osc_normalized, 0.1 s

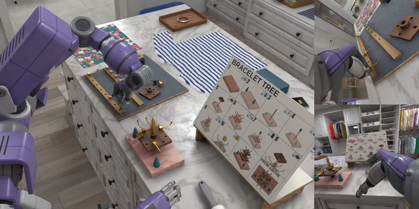R 474 -220 1041, 20 74 -64, 91 11 41, 96, tips 15 -12 123, 21 106 124, 4 106 125, -13 107 122. L 401 319 956, -29 -13 -95, 41 -91 0, 1, tips 15 -35 124, 16 -57 125, 6 -44 70, -10 -40 62. Base. Camera 388 -826 1904, 11 76 -64, 99 -15 0

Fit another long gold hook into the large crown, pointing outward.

[0.000, 0.000, 0.000, 0.000, 0.000, 0.000, -1.00, 0.000, 0.000, 0.000, 0.000, 0.000, 0.000, 0.000, 0.000, 0.000, 0.000, 0.000, 0.000, 0.115, -0.025, 0.062, -0.008, -0.008, -0.108, 1.00, 0.000, 0.000, 0.000, 0.000, 0.000, 0.000, 0.000, -0.001, -0.010, 0.000, 0.000, -0.010, 0.000, 0.000, 0.000]
